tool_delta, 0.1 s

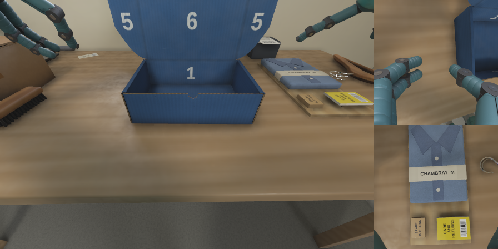R 402 102 447, -1 88 48, 100 0 1, 126, tips 0 -102 126, 12 102 129, -12 102 129. L -263 80 334, 29 90 32, 96 -26 -14, 41, tips 0 29 146, 12 -28 146, -12 -28 147. Base. Head 0 42. Camera 992, 0 67 74, 100 0 0

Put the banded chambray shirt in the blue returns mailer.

R503500498500502500500t500500500i500500500m500500500 L501499499500503501500t500500500i500500500m500500500 B500500500
